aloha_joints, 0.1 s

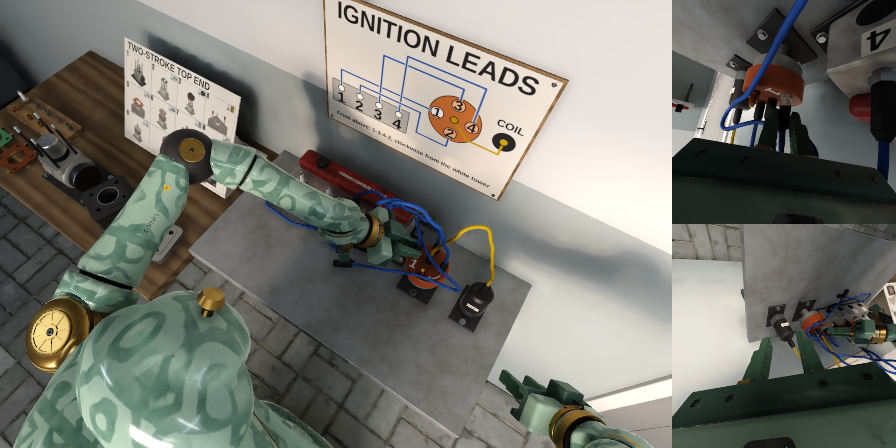R joints 64 98 -52 125 128 -61 20, 431 -341 210, 42 48 -77, -41 86 32, 35. L joints 115 13 -125 93 -140 19 -116, 594 -65 134, 47 -63 -62, 81 59 2, 16. Torso joints 268. Base. Camera 160 -168 948, 41 29 -86, 56 -83 -1
[2.012, 0.233, -2.190, 1.627, -2.436, 0.325, -2.019, 0.14, 1.121, 1.716, -0.911, 2.188, 2.233, -1.062, 0.345, 0.31, 0.268, 0.000, 0.000, 0.000]

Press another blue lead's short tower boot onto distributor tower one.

[1.986, 0.225, -2.190, 1.610, -2.448, 0.328, -2.021, 0.00, 1.121, 1.714, -0.911, 2.185, 2.233, -1.063, 0.344, 0.31, 0.268, 0.000, 0.000, 0.000]
